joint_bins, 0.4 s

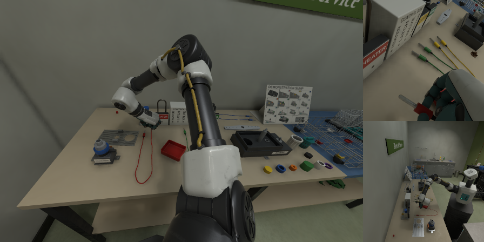R joints -30 132 87 -75 82 -25, 389 -508 94, 11 -12 -99, -81 -59 -2, 0, tips 18 36 105, 19 58 107, 6 45 63, -10 42 56, -22 42 51. Torso joints 265. Base. Head -67 34. Camera 79 -86 528, 26 -76 -59, -92 -39 10

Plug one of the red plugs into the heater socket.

124 103 113 110 137 126 0 128 128 128 128 128 128 128 128 128 128 128 128 128 128 128 128 128 128 128 128 128
